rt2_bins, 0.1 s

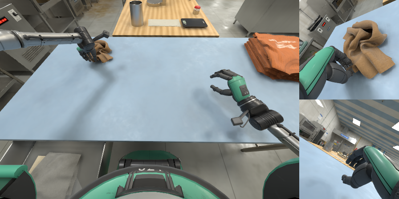R 471 -301 872, 75 33 -57, 55 17 82, 33, tips 15 23 124, 21 71 126, 4 71 126, -13 72 122, -28 74 109. L 697 345 829, 10 9 -99, -75 -65 -13, 0, tips 16 -43 122, 21 -58 125, 4 -57 124, -13 -54 122, -27 -56 109. Base. Head 0 48. Camera 154 0 1229, 52 0 -85, 0 -100 0

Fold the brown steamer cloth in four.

0 128 128 128 128 128 128 166 128 128 128 128 128 128 128 128 128 128 128 128 128 128 128 124 124 128 130 125 127 255 128 128 128 128 128 128 128 128 128 128 128 128 128 128 128 128 128 128 128 128
